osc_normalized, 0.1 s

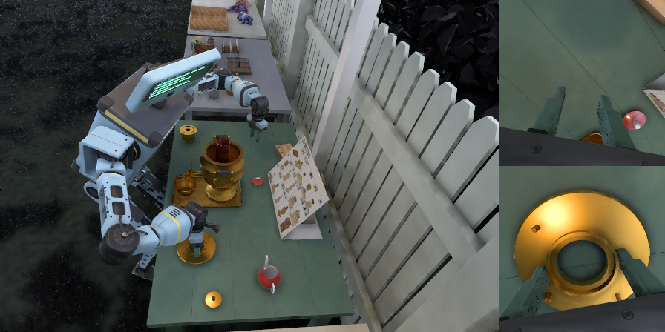R 392 -268 24, 1 0 -100, 38 -93 0, 83. L 471 379 152, 0 0 -100, 82 -57 0, 40. Base. Camera 689 -960 1155, -13 73 -67, 96 25 9

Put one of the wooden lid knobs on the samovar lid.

[-0.001, 0.000, 0.027, 0.000, 0.001, 0.007, -0.33, 0.014, 0.002, -0.004, -0.006, 0.004, 0.042, 0.28, 0.000, 0.000, 0.000]
